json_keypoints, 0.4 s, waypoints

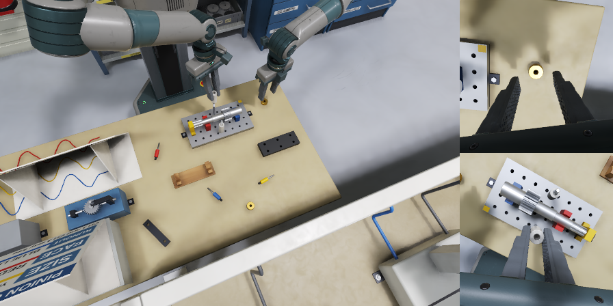R 455 56 147, 20 7 -98, 32 -95 0, 19. L 477 273 70, 0 0 -100, -24 97 0, 51. Camera 960 -148 942, -32 20 -93, 40 92 6
{"right": {"points": [431.5, 48.5, 264.6, 449.2, 74.9, 147.2, 461.4, 38.1, 147.2]}, "left": {"points": [477.2, 272.3, 190.0, 469.0, 306.9, 70.1, 485.5, 238.4, 69.9]}}

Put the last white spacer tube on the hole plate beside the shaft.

{"right": {"points": [432.7, 47.3, 245.8, 452.9, 64.7, 128.4, 459.4, 45.8, 128.4]}, "left": {"points": [477.3, 272.5, 190.0, 469.0, 307.1, 70.1, 485.6, 238.6, 69.9]}}
